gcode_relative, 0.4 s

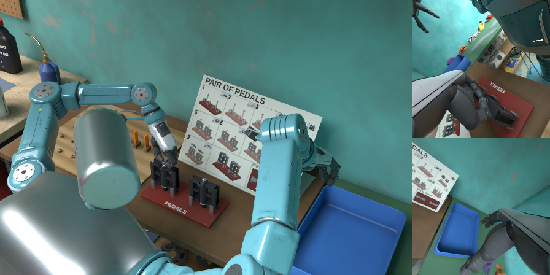R 422 -340 361, 0 0 -100, 97 -26 0, 96, tips 15 -12 123, 21 106 124, 4 106 125. L 474 147 117, 1 0 -100, 13 99 0, 2, tips 19 -34 106, 19 -57 107, 6 -45 63. Base. Camera -293 -671 1067, 61 52 -60, 66 -75 1

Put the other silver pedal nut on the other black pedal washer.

T2 G91 G1 X-1.9 Y-1.1 Z-0.1 A0.2 B-0.2 C-44.4 S0.0
